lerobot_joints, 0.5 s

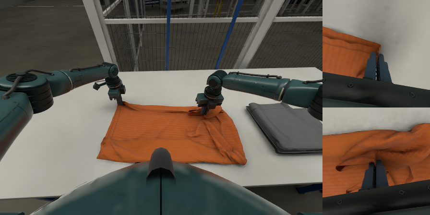R joints 79 38 -100 79 85 -71 -143, 526 -224 838, 1 1 -100, 10 -100 -1, 3. L joints 80 22 -105 46 96 -70 -64, 607 232 830, 0 1 -100, 100 3 0, 4. Torso joints 416. Base. Head 0 48. Camera 108 0 1342, 67 0 -74, 0 -100 0
{"right_j1.pos": 79.5, "right_j2.pos": 38.0, "right_j3.pos": -100.4, "right_j4.pos": 79.3, "right_j5.pos": 84.7, "right_j6.pos": -71.2, "right_j7.pos": -142.8, "right_grip.pos": 3, "left_j1.pos": 80.3, "left_j2.pos": 22.0, "left_j3.pos": -105.0, "left_j4.pos": 45.7, "left_j5.pos": 96.3, "left_j6.pos": -70.4, "left_j7.pos": -64.5, "left_grip.pos": 3, "t1.pos": 416.3, "forward.pos": 0.0, "left.pos": 0.0, "turn_left.pos": 0.0, "pan.pos": -0.1, "tilt.pos": 48.1}

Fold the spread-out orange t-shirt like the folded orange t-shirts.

{"right_j1.pos": 83.3, "right_j2.pos": 39.3, "right_j3.pos": -100.4, "right_j4.pos": 81.5, "right_j5.pos": 86.9, "right_j6.pos": -74.0, "right_j7.pos": -143.4, "right_grip.pos": 1, "left_j1.pos": 83.2, "left_j2.pos": 23.5, "left_j3.pos": -107.2, "left_j4.pos": 49.1, "left_j5.pos": 98.1, "left_j6.pos": -71.0, "left_j7.pos": -63.2, "left_grip.pos": 1, "t1.pos": 416.1, "forward.pos": -0.2, "left.pos": -0.1, "turn_left.pos": 0.0, "pan.pos": -0.2, "tilt.pos": 48.1}
